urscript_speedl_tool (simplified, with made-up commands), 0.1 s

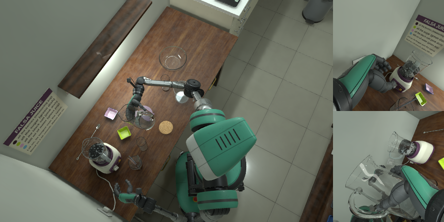R -225 1411 536, 42 -20 -89, -79 41 -46, 96, tips 16 -14 122, 21 102 123, 1 104 125, -13 107 121, -29 105 101. L -302 1491 170, -33 54 77, 92 0 40, 38, tips 15 -20 124, 21 -73 126, 4 -74 126, -13 -74 122, -28 -76 110. Base. Camera 1794, -4 93 37, 100 4 0

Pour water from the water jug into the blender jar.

right: speedl(in_tool([-0.035, -0.182, -0.081, -0.39, -0.14, -0.52]), a=5)
right: rq_move(24)
right: set_thumb([0.000, 0.000, 0.000])
right: set_index([0.000, 0.000, 0.000])
right: set_middle([0.000, 0.000, 0.000])
right: set_ring([0.000, 0.000, 0.000])
right: set_little([0.000, 0.000, 0.000])
left: speedl(in_tool([0.000, 0.000, 0.000, 0.00, 0.00, 0.00]), a=5)
left: rq_move(154)
left: set_thumb([0.000, 0.000, 0.000])
left: set_index([0.000, 0.000, 0.000])
left: set_middle([0.000, 0.000, 0.000])
left: set_ring([0.000, 0.000, 0.000])
left: set_little([0.000, 0.000, 0.000])
set_base([0.000, 0.000, 0.00])
